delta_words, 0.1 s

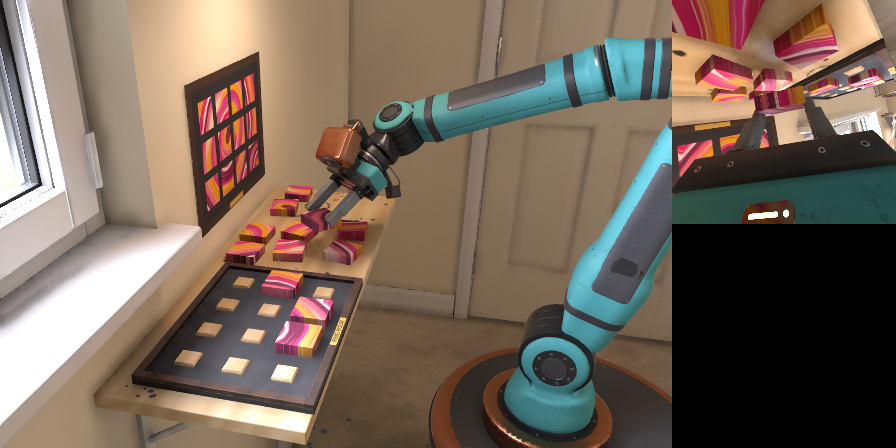R -23 454 1021, -66 59 -47, 58 1 -81, 54. Camera 1372, 0 42 91, 100 0 0

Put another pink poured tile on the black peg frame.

R right 1 up 1 near 51 ccw 13 close 10
